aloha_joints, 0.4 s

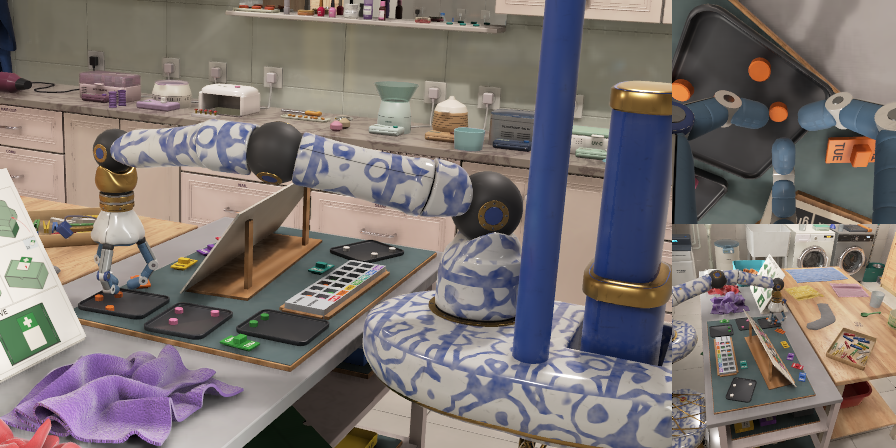R joints -27 74 -57 44 55 80 71, 686 100 28, -1 -1 -100, 17 -98 0, 24, tips 0 -21 134, 17 10 132, -17 10 132. Torso joints 485. Base. Camera -312 1440 608, 39 -88 -26, -91 -41 4
[-0.476, 1.298, -0.990, 0.777, 0.951, 1.404, 1.236, 0.17, 0.000, -0.021, 0.134, 0.017, 0.010, 0.132, -0.017, 0.010, 0.132, 0.485, 0.000, 0.000, 0.000]

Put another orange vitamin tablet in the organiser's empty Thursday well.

[-0.476, 1.317, -0.976, 0.781, 0.957, 1.381, 1.235, 0.17, 0.000, -0.021, 0.133, 0.017, 0.010, 0.132, -0.017, 0.010, 0.132, 0.485, 0.000, 0.000, 0.000]
